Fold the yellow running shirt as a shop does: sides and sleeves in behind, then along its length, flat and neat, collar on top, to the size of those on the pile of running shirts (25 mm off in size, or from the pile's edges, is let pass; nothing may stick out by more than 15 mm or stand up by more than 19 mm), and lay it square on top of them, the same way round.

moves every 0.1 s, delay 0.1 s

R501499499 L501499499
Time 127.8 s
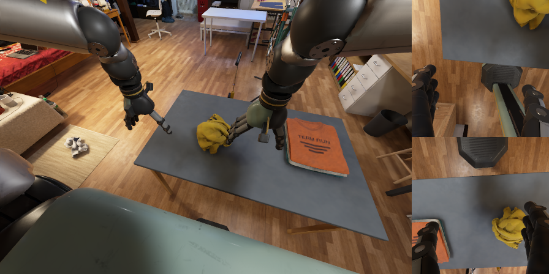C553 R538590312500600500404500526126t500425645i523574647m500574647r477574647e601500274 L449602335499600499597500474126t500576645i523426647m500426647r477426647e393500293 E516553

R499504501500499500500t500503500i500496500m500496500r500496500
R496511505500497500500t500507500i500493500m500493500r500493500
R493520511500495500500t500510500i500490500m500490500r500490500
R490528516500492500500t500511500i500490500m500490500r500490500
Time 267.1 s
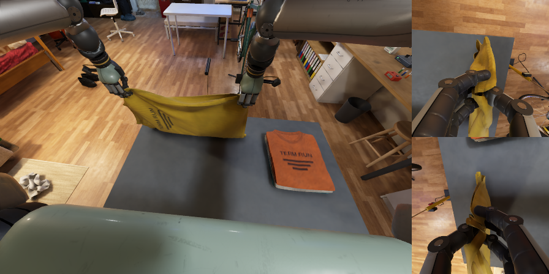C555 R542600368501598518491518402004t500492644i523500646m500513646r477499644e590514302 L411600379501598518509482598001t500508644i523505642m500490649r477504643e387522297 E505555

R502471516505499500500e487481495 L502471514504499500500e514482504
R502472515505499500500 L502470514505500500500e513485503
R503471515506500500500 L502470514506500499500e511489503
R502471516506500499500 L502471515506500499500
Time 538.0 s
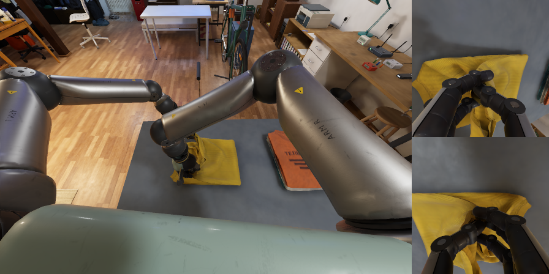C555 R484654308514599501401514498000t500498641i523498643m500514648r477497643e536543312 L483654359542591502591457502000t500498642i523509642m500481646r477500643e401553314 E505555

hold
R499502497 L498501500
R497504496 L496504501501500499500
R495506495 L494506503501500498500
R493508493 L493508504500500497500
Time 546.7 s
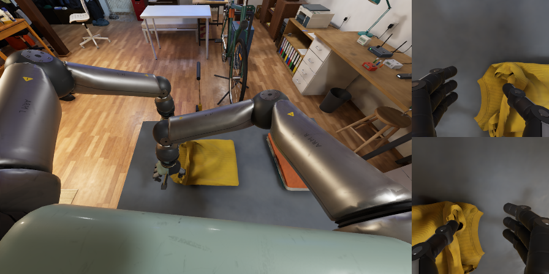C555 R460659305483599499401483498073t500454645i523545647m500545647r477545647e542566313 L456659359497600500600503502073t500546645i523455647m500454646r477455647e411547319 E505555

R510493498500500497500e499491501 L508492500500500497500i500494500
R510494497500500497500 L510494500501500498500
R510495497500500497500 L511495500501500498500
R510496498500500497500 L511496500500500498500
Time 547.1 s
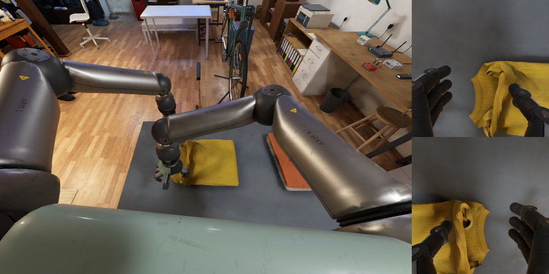C555 R464657304488599499401488498088t500447645i523553647m500553647r477553647e542563314 L460657360501600500600499502088t500554645i523447647m500448646r477447647e411546319 E505555

R511496498500500497500 L511496501
R511497498500500497500 L512497500500500499500
R511498498501500497500 L512497500500500498500
R510498498501500497500 L511497500
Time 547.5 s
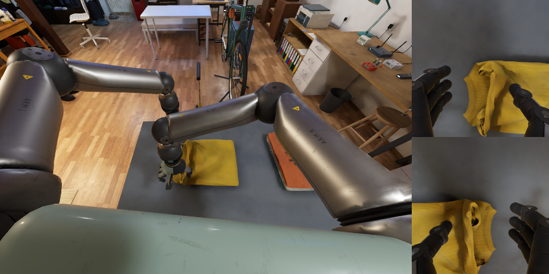C555 R469656303493600500400493498089t500446645i523553647m500553647r477553647e543561314 L465655360504600500600496502089t500555645i523447647m500448646r477447647e413546320 E505555

R510497498500500497500e500492501 L511498500500500499500
R511497498500500497500e499489501 L511498500500500499500e508499503
R511497498500500497500e499489500 L511497500501500498500e508497502
R510497498500500497500e499490500 L512496500e506499502
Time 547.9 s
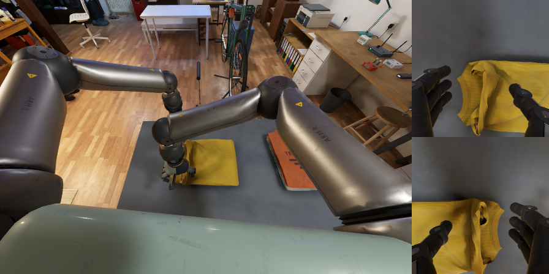C555 R474654303497600500400497498089t500446645i523553647m500553647r477553647e543556314 L470655361506600500600494502089t500555645i523447647m500448646r477447647e415545321 E505555

R508499498500500498500e498494501 L509498499500500499500
R506498499500500498500e499496500 L506498500
L503498500
hold
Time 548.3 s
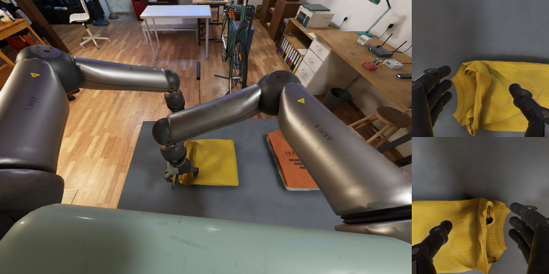C555 R476654303500600500400500498089t500446645i523553647m500553647r477553647e542555314 L473654361507600500600493502089t500555645i523447647m500448646r477447647e417546321 E505555

hold
hold
hold
B501492500
B503479500
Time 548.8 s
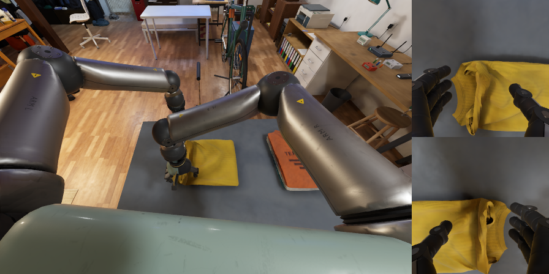C555 R476654303500600500400500498089t500446645i523553647m500553647r477553647e542555314 L473654361507600500600493502089t500555645i523447647m500448646r477447647e417545321 E505555

B505465501
B506454500
B507446500
B508442500
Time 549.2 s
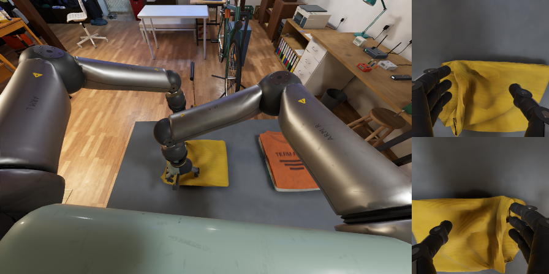C555 R477654303500600500400500498089t500446645i523553647m500553647r477553647e541555314 L474654361507600500600493502089t500555645i523447647m500448646r477447647e415545321 E505555

B508442500
B508447500
B507455501
B505468500
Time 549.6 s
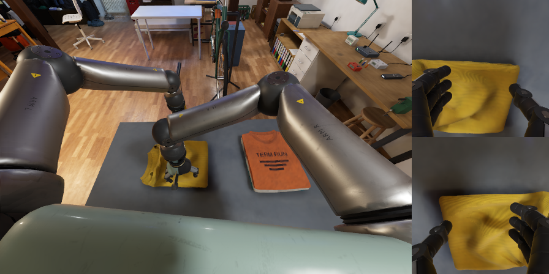C555 R476654303500600500400500498089t500446645i523553647m500553647r477553647e538555314 L472654361507600500600493502089t500555645i523447647m500448646r477447647e413545321 E505555

B502481500
hold
hold
hold
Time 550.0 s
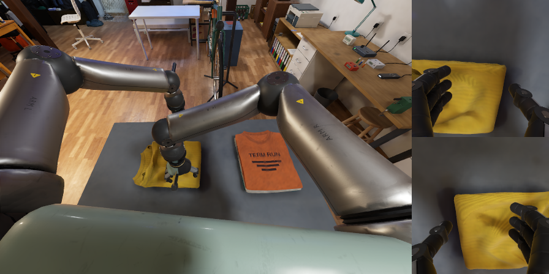C555 R476654303500600500400500498089t500446645i523553647m500553647r477553647e541555314 L472654361507600500600493502089t500555645i523447647m500448646r477447647e416545321 E505555

hold
hold
R504499499
hold
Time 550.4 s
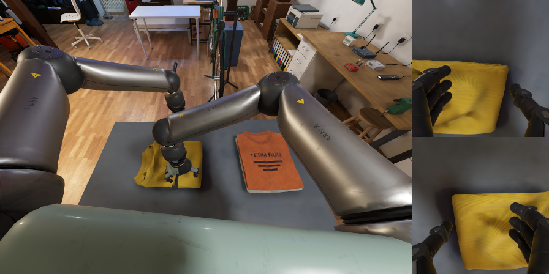C555 R476654303500600500400500498089t500446645i523553647m500553647r477553647e542555314 L473654361507600500600493502089t500555645i523447647m500448646r477447647e417545321 E505555

L500499498
hold
hold
R503500499t500504500i500498500m500497500r500499500 L504500498500500501500t500496499i500502499m500503500r500501499
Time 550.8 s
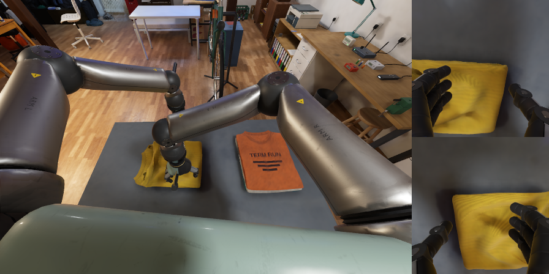C555 R476654303500600500400500498089t500446645i523553647m500553647r477553647e542555314 L473654361507600500600493502089t500555645i523447647m500448646r477447647e417545321 E505555

R506501500500500501500t500508500i500495500m500494500r500495500 L507501497t500493499i500506499m500507500r500505499
R508503500500500502500t500511500i500491500m500490500r500492500 L509502495500500502500t500490500i500509500m500510500r500508500
R509504500500501502500t500510500i500489500m500489500r500489500 L510503495500501503500t500490500i500510500m500511500r500510500
R509504500500501502500i500489500m500488500r500489500 L511504494500501504500i500511500m500512500r500511500
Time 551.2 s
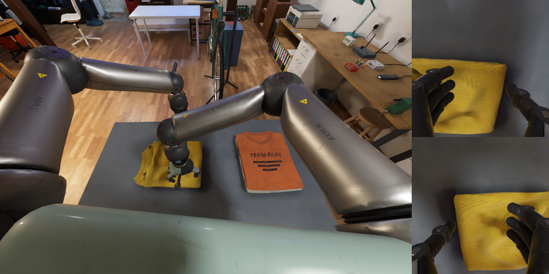C555 R478655303499600500400499498075t500453645i523547647m500546647r477548647e545555315 L475655360505600500600495502075t500548645i523453646m500455646r477452646e419546322 E505555

R510504501500501502500i500489500m500488500r500489500 L511504494500500504500t500494500i500512500m500512500r500512500
R510504501500500502500t500504500i500488500m500488500r500489500 L512504495500500503500t500495500i500512500m500512500r500512500
R509504501500500503500t500505500i500488500m500488500r500488500 L511504495500501503500t500494500i500512500m500512500r500512500
R509504500t500508500i500488500m500490500r500488500 L511504494500501503500t500491500i500511500m500506500r500512500
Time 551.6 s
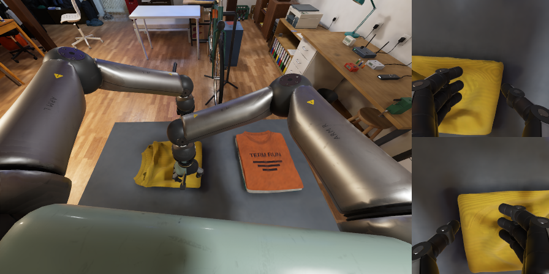C555 R482658304496600500400496499056t500459646i523534647m500533647r477535647e550557316 L480658358500600500600500501055t500541645i523467646m500468647r477465647e426547324 E505555

R510504500500501502500t500510500i500494500m500495500r500494500 L512504494500500503500t500489500i500505500m500505500r500505500
R509505500500501503500t500512500i500495500m500496500r500494500 L511504494500500503500t500488500i500504500m500504500r500505500
R508506501t500503499i500498499r500497499 L510505494500501504500t500498500i500501500m500502500r500501500
R508507501500500502500t500508498i500493499m500494499r500493499 L509507495t500493498i500506499m500506499r500506499
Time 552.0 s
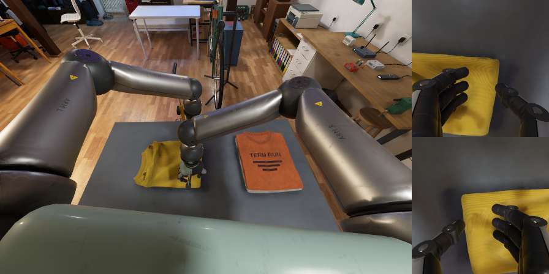C555 R486660305492600499400492500039t500469646i523526647m500525647r477526647e557559316 L484660356495600499600505500038t500531645i523474646m500475646r477474647e433548325 E505555

R507508500t500503500i500499500m500499500r500499500 L509508496501500502500t500498500i500501500m500501500r500502500
R505509500500500502500t500503500m500499500r500499500 L507509496500500503500t500497499r500501500
R504509500t500509498i500497499m500497499r500497499 L506509495t500491498i500503499m500503499r500503499
R504510500500500502500t500502500i500501500m500501500r500501500 L505510496500500502500t500499500i500499500m500499500r500499500
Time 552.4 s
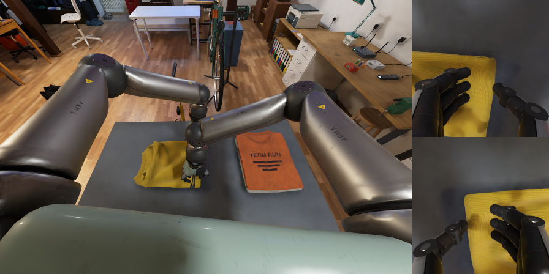C555 R488664305489599499401489500031t500473645i523523647m500522646r477523646e561562316 L488665355491600499600509500032t500527644i523477646m500477646r477477646e440552326 E505555

R504510500 L505510496501500502500i500500501m500500501r500501500
R504511500500500502500m500503501 L506510496500500502500t500501501i500498501m500498501r500498501
R504510500 L505509496500500502500
R503508500 L504508496500500502500
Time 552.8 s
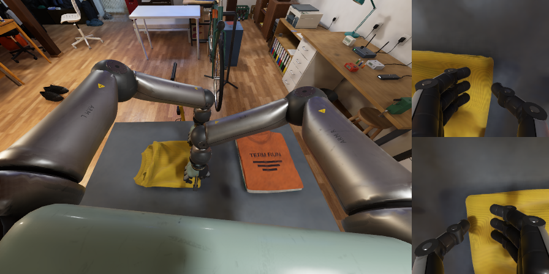C555 R490669306487599499401487500031t500475645i523523646m500523646r477523646e564565315 L490669354488599499599512500031t500526644i523476647m500477647r477476646e444555326 E505555

R502505499500500501500 L503505497
R501502499 L502502498
L500500499
hold
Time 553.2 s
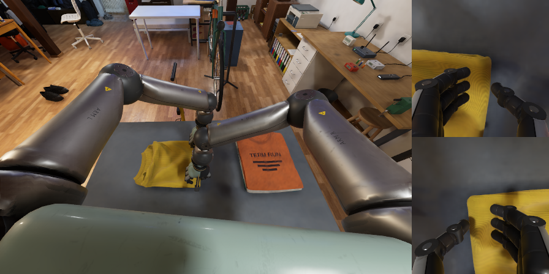C555 R490671306486599499401486500032t500475645i523524646m500524647r477523647e565567315 L491671353486599499599514500031t500525645i523476647m500476647r477476647e447557325 E505555

hold
R501502499e500500500 L500502499500500501500
R501505499500500501500e502500500 L500505499
R501507499 L500508499500500501500
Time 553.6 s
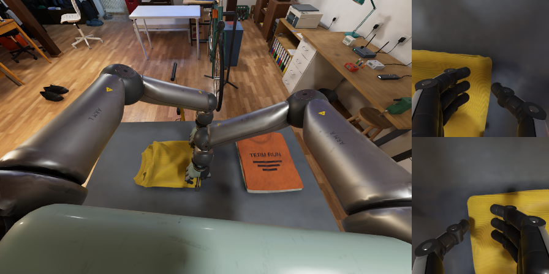C555 R490672306486599499401486500032t500475645i523524646m500524647r477523647e565567315 L491672353486599499599514500031t500525645i523476647m500476647r477476647e448557326 E505555

R502509500500500501500 L500510499501500501500
R502511499500500502500 L499511499501500502500
R503511499 L499511499500500502500
R502511499501500501500 L500511499
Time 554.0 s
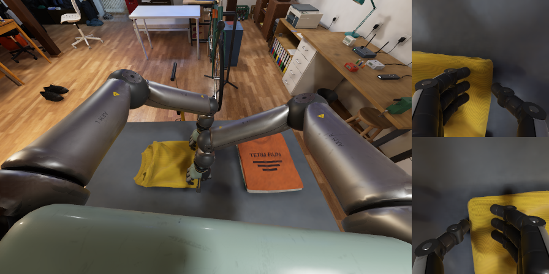C555 R491676306484599499401484500032t500475645i523524646m500524647r477523647e567569314 L490677353483599499599517500031t500525645i523476647m500476647r477476647e450560325 E505555

R501510499501500501500 L500511498
R501508499 L500509498
R500506499 L500506499
R500504499
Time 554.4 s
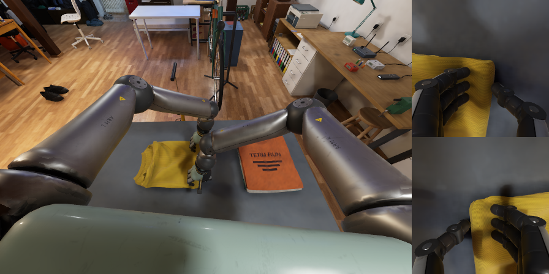C555 R491680306483599499401483500032t500475645i523524647m500524647r477523647e568572314 L490681353483599499599517500031t500525645i523476647m500476647r477476647e452564325 E505555

hold
Rr500501500
hold
Rt500501500i500498500m500498499r500499500 Lt500499500i500502500m500502500r500502500
R499501500t500504500i500495500m500495500r500496500 L498500499t500496500i500505500m500505500r500505500
R498501500m500495500 L497500499
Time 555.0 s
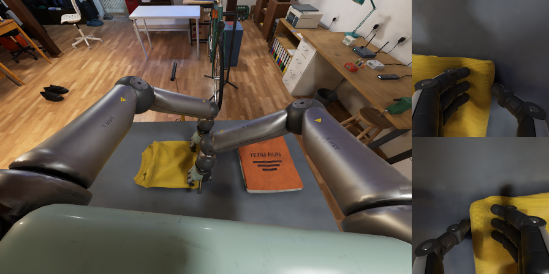C555 R491681307483599500401483500030t500475645i523523647m500523646r477523646e567573314 L490681353483599499599517500029t500525645i523477647m500478647r477477647e452564325 E505555

R497501499t500504500i500495500r500496500 L497500499t500496500i500505500m500505500r500505500
R497501499t500504500i500495500m500495500r500496500 L497500499t500496500i500505500m500505500r500505500
R498501499t500504500i500495500m500495500r500496500 L497500499t500496500i500505500m500506500r500505500
R498501499t500504500i500495500m500495500 L497500499t500495500i500505500m500506500r500505500
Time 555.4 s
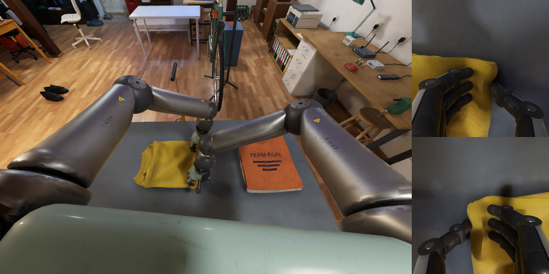C555 R490681307483598499402483500022t500479645i523519646m500518647r477518646e567573314 L489681353483599499599517500022t500522645i523481647m500482647r477482647e451564325 E505555

R497501499t500504500i500495500m500495500r500496501 L497500499t500495500i500505500m500506500r500506500
R497501499t500504500i500495500m500495500 L497500499t500495500i500505500m500507500r500506500
Rt500504500i500495500m500495500r500496501 Lt500499500i500505500m500507499r500506500
Rt500504500i500495500m500495500r500495500 Li500506500m500508499r500507500
